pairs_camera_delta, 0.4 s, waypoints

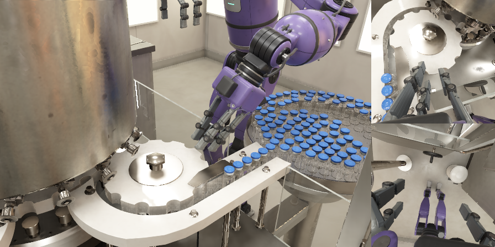R -30 -342 1137, 0 87 50, -63 -39 67, 128. L 44 33 783, -55 79 27, -60 -60 54, 28. Camera 1443, 0 -86 -50

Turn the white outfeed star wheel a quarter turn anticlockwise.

R: position x=+0 y=+0 z=+0 | L: position x=+2 y=+7 z=-8 rotation rx=-0.1 ry=+1.5 rz=+0.3
